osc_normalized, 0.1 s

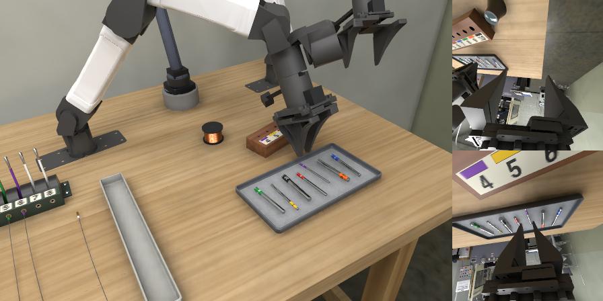R 423 52 896, 51 1 -86, 1 100 2, 20. L 328 332 978, 50 -25 -83, 40 91 -4, 75. Camera 832 -387 1309, -69 44 -57, 56 82 -5

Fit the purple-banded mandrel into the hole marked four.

[0.003, -0.002, -0.023, -0.001, -0.010, 0.009, 0.47, 0.000, 0.000, 0.000, 0.000, 0.000, 0.000, -1.00]
